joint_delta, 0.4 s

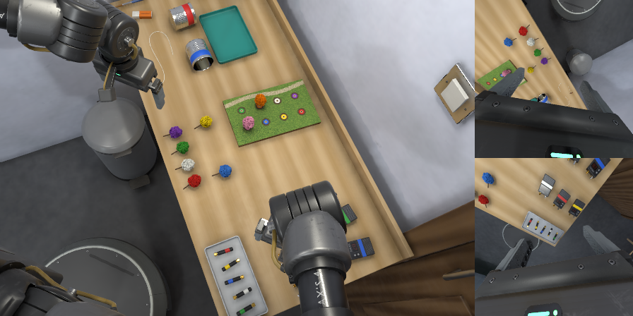R joints -14 115 1 122 -66 13 129, 347 -526 1039, 0 0 -100, 0 -100 0, 110. L joints 123 -22 -129 73 -45 43 -168, 517 -105 1068, 0 0 -100, 0 100 0, 110. Torso joints 775. Camera 184 -464 1838, 34 12 -93, 40 -92 3

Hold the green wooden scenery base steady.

R487504515497511501492460 L485504503472496514521460
